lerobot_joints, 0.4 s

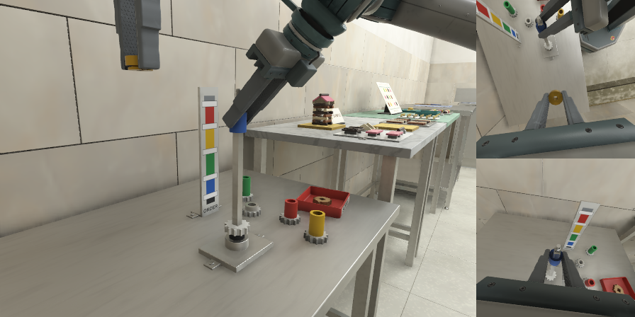R joints 112 -6 -102 95 -112 91 112, 649 131 269, 70 -14 -70, -19 -98 0, 31. L joints 130 34 -125 73 123 -90 106, 680 324 354, 0 0 -100, -97 23 0, 33. Torso joints 582. Base. Camera 385 588 318, 49 -84 -23, -86 -50 1
{"right_j1.pos": 112.1, "right_j2.pos": -5.7, "right_j3.pos": -102.0, "right_j4.pos": 94.9, "right_j5.pos": -111.8, "right_j6.pos": 90.5, "right_j7.pos": 112.0, "right_grip.pos": 24, "left_j1.pos": 129.5, "left_j2.pos": 34.3, "left_j3.pos": -125.5, "left_j4.pos": 73.3, "left_j5.pos": 122.8, "left_j6.pos": -90.1, "left_j7.pos": 105.7, "left_grip.pos": 26, "t1.pos": 582.1, "forward.pos": 0.0, "left.pos": 0.0, "turn_left.pos": 0.0}

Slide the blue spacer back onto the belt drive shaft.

{"right_j1.pos": 102.4, "right_j2.pos": -7.7, "right_j3.pos": -109.7, "right_j4.pos": 95.8, "right_j5.pos": -121.1, "right_j6.pos": 87.7, "right_j7.pos": 119.4, "right_grip.pos": 0, "left_j1.pos": 129.5, "left_j2.pos": 34.3, "left_j3.pos": -125.5, "left_j4.pos": 73.3, "left_j5.pos": 122.8, "left_j6.pos": -90.1, "left_j7.pos": 105.8, "left_grip.pos": 1, "t1.pos": 582.2, "forward.pos": 0.0, "left.pos": 0.0, "turn_left.pos": 0.0}
